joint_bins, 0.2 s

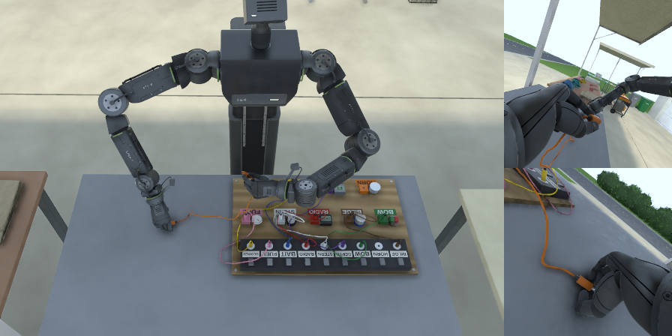R joints 64 72 -115 98 21 -8 71, 428 -335 -1, -4 16 -99, 97 26 0, 13, tips 14 21 91, 14 57 92, 5 36 62, -8 33 55, -18 33 50. L joints 56 31 -67 91 139 -56 -11, 417 -52 285, -76 -56 -32, -52 83 -20, 3, tips 12 -28 105, 14 -49 106, 6 -37 56, -8 -35 50, -18 -34 45. Torso joints 813. Base. Camera 1261 -97 1436, -61 4 -79, 4 100 3

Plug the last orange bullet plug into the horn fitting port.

128 128 128 127 128 128 128 42 128 128 128 128 128 128 128 128 128 128 128 128 128 128 128 128 128 128 127 128 128 128 0 128 128 128 128 128 128 128 128 128 128 128 128 128 128 128 128 128 128 128
